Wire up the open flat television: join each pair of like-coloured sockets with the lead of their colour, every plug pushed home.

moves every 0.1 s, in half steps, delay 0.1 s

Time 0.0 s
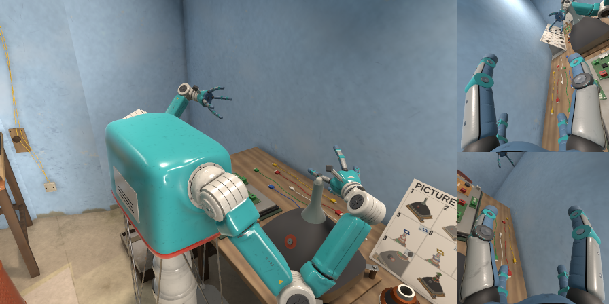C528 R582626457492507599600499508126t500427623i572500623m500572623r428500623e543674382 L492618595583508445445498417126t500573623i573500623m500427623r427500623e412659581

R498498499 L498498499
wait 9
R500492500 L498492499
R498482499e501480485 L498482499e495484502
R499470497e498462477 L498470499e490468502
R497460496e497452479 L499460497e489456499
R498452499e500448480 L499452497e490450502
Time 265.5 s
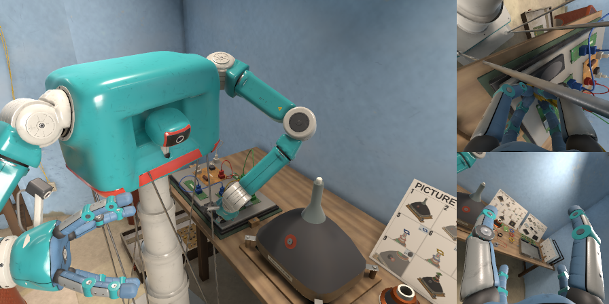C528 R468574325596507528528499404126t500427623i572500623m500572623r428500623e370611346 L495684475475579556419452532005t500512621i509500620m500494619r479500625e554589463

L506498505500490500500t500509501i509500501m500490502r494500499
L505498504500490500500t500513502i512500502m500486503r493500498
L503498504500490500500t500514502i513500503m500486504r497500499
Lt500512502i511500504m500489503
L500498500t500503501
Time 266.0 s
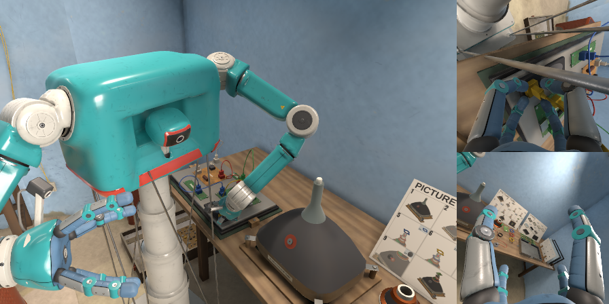C528 R468574326596507528528499404126t500427623i572500623m500572623r428500623e370611346 L496684475471579554416452525035t500528623i521500622m500479622r474500623e557588466

Lt500498500m500496501r501500500
Lt500496500
Li501500500
hold
L500496500
L504486497500496500500
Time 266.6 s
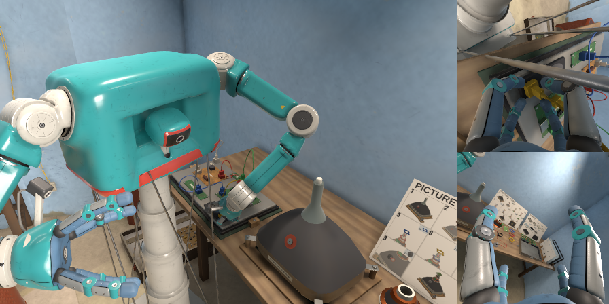C528 R468574325596507528528499404126t500427623i572500623m500572623r428500623e370611346 L496684475471579554416451525037t500525623i525500623m500476623r474500623e557588466

L507474490500492500500
L514456480500490500500
L520440472500488500500
L528428464500484500500
L532418460500482500500
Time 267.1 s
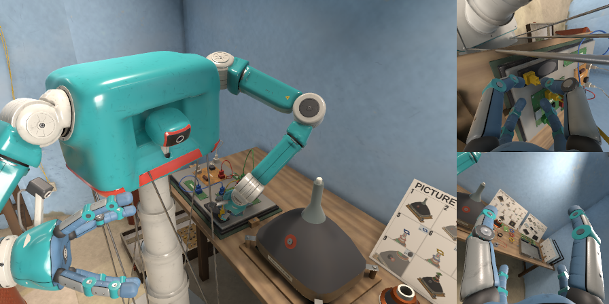C528 R468574325596507528528499404126t500427623i572500623m500572623r428500623e370611346 L501671469465579550414452516037t500525623i525500623m500476623r474500623e562577469

L537414458500484500500e526424521
L537418460500486500500
L532428464500486500500
L526444472502490501500
L515468487502494501500
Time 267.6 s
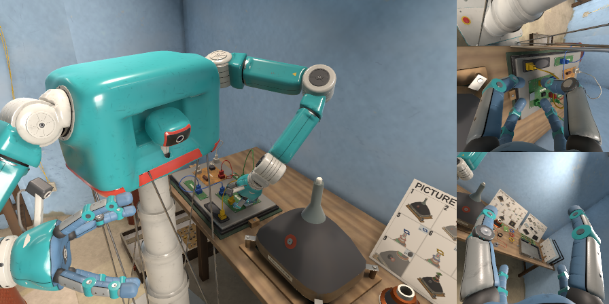C528 R468574326596507528528499404126t500427623i572500623m500572623r428500623e370611347 L510651458459579545413452505037t500525623i525500623m500476623r474500623e567561475

hold
L500498500
hold
hold
hold
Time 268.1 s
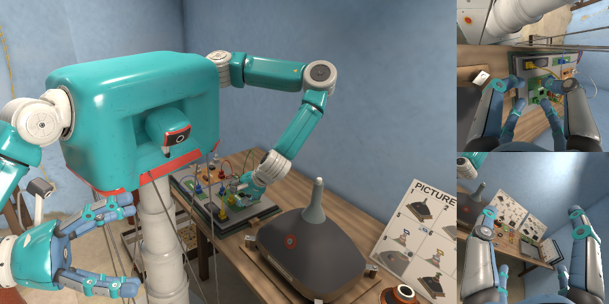C528 R468574325596507528528499404126t500427623i572500623m500572623r428500623e370611347 L511650458458579545413451503037t500525623i525500623m500476623r474500623e568560476

hold
hold
hold
hold
hold
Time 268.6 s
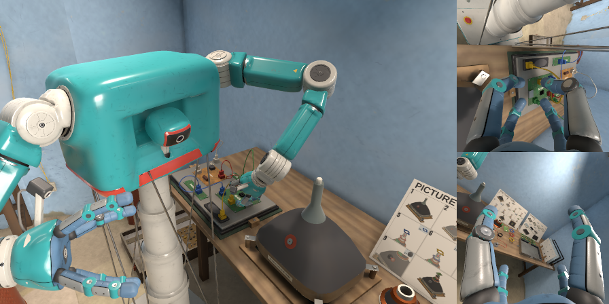C528 R468574325596507528528499404126t500427623i572500623m500572623r428500623e370611347 L511650458458579545413451503037t500525623i525500623m500476623r474500623e568560476

done
